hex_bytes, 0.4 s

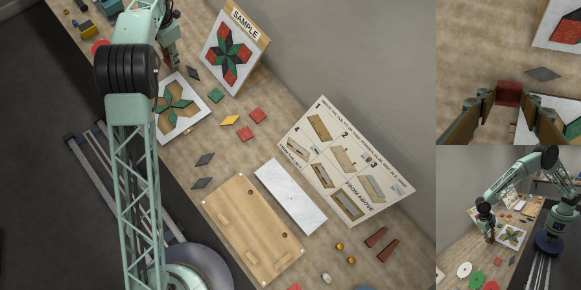R -214 1189 809, 0 100 2, 63 1 -78, 53. Base. Camera 1272, -1 94 33, 100 1 0

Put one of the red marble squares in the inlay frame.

5F4B4281F7FC80D83BC00800800800
